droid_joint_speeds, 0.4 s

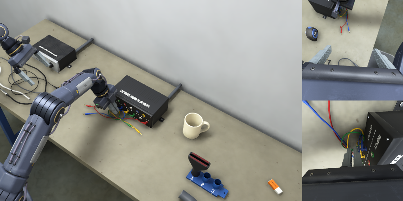R joints -16 57 -11 59 -38 66 -68, 655 -200 42, 18 -37 -91, 98 8 16, 5. L joints 4 19 21 86 7 61 -64, 503 78 236, 17 -59 -79, -96 -28 0, 110. Torso joints 460. Camera -53 -854 1233, 55 36 -76, 58 -82 3

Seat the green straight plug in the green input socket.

[-0.04, -0.11, -0.01, 0.15, -0.01, -0.02, 0.04, 0.84, 0.00, 0.00, 0.00, 0.00, 0.00, 0.00, 0.00, 0.00, 0.000]
